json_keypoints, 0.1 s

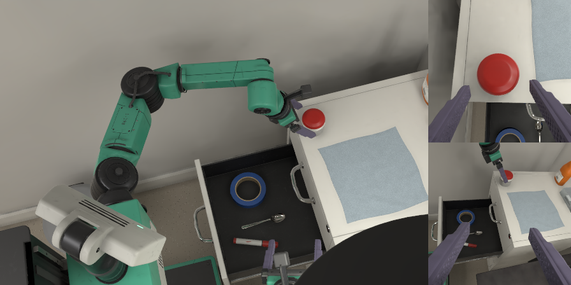R 411 -34 1049, 29 71 -64, 95 -27 13, 80. L 553 337 825, 50 5 -86, 10 -99 0, 80. Camera 293 -303 2185, 1 43 -90, 97 -22 -9
{"right": {"points": [375.5, -119.4, 1126.1, 362.9, -20.6, 1042.5, 458.2, -47.9, 1055.6]}, "left": {"points": [492.8, 331.1, 928.5, 558.0, 287.4, 824.9, 548.0, 386.9, 824.9]}}

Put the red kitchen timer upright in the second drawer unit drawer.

{"right": {"points": [375.6, -119.5, 1126.0, 362.9, -20.6, 1042.5, 458.2, -47.9, 1055.6]}, "left": {"points": [506.0, 332.8, 904.1, 571.5, 289.2, 800.7, 561.5, 388.7, 800.7]}}
